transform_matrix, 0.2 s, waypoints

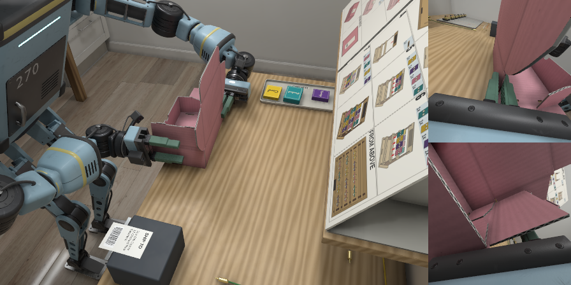R 558 -125 68, 100 5 -1, 1 -18 98, 56. L 615 92 38, -10 -97 -20, -100 10 -1, 7. Base. Camera 838 -690 682, -22 69 -69, 96 27 -3
right matrix: -0.049 0.014 0.999 0.558 0.983 -0.178 0.050 -0.125 0.179 0.984 -0.005 0.068; gripper: 0.056
left matrix: -0.026 -0.995 -0.096 0.615 -0.203 0.099 -0.974 0.092 0.979 -0.006 -0.205 0.038; gripper: 0.007
base: 0.000 0.000 0.000

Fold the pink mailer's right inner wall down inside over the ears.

right matrix: -0.030 0.005 1.000 0.558 0.999 -0.036 0.030 -0.120 0.036 0.999 -0.004 0.060; gripper: 0.078
left matrix: -0.032 -0.992 -0.124 0.611 -0.200 0.128 -0.971 0.086 0.979 -0.006 -0.202 0.038; gripper: 0.000
